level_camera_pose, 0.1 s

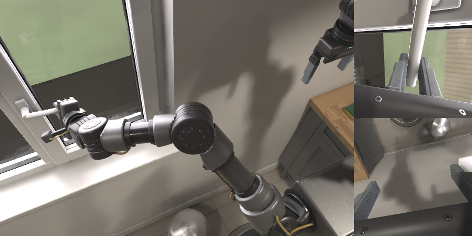R 394 602 559, 0 100 0, -91 0 -41, 110. L -375 772 562, -65 40 65, 0 -85 52, 18. Camera 2220, 0 83 56, 100 0 0
R599650390500600500409500459110 L406693390435540565500415552018

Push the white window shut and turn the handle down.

R599651390500600500409500459110 L403701390430536561513422561000
